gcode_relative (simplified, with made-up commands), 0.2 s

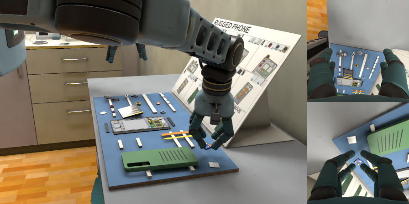R 542 -203 61, 6 18 -98, -92 39 1, 11, tips 19 -14 131, 19 14 131, -19 14 131, -19 -14 131. L 428 295 150, 0 0 -100, 98 18 0, 112, tips 19 66 131, 19 -66 131, -19 -66 131, -19 66 131. Base. Camera 264 -749 384, 23 90 -36, 97 -24 2

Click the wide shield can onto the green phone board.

T1 G91 G1 X1.5 Y-8.5 Z-2.0 A-0.2 B0.1 C2.2 S11.4
